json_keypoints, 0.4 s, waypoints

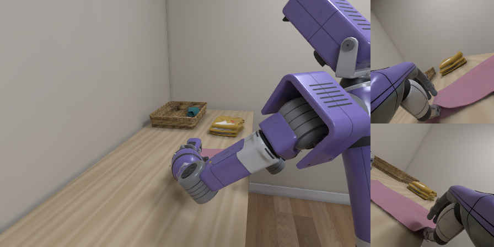R 512 -5 830, 60 -16 -78, 71 -34 61, 18, tips 15 30 124, 21 63 126, 4 63 125, -13 64 121. L 672 178 830, 52 -38 -77, -65 42 -64, 19, tips 15 -30 124, 21 -63 125, 4 -64 125, -13 -64 121. Base. Camera -323 634 1333, 89 -35 -30, -37 -93 -3
{"right": {"points": [440.3, 14.1, 924.4, 498.9, 1.7, 818.7, 526.0, -11.3, 842.1], "thumb": [15.3, 30.0, 123.9], "index": [21.0, 63.1, 125.6], "middle": [4.4, 62.9, 124.9], "ring": [-12.6, 63.9, 121.5]}, "left": {"points": [609.8, 224.0, 922.0, 659.2, 186.3, 817.6, 684.1, 170.2, 842.3], "thumb": [15.5, -30.0, 123.8], "index": [21.0, -63.3, 125.1], "middle": [4.0, -64.0, 125.2], "ring": [-13.0, -63.5, 121.5]}, "base": [0.0, 0.0, 0.000]}

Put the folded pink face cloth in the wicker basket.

{"right": {"points": [389.5, 28.2, 946.2, 448.7, 19.5, 840.5, 476.9, 9.7, 863.9], "thumb": [15.0, 29.6, 123.7], "index": [21.0, 63.5, 125.1], "middle": [4.3, 63.3, 125.2], "ring": [-12.6, 63.6, 121.4]}, "left": {"points": [585.9, 244.3, 967.8, 594.7, 231.9, 847.2, 624.4, 209.5, 857.9], "thumb": [15.1, -29.5, 123.9], "index": [20.9, -63.2, 125.1], "middle": [4.0, -63.8, 125.1], "ring": [-12.8, -63.3, 121.6]}, "base": [0.0, 0.1, 0.000]}
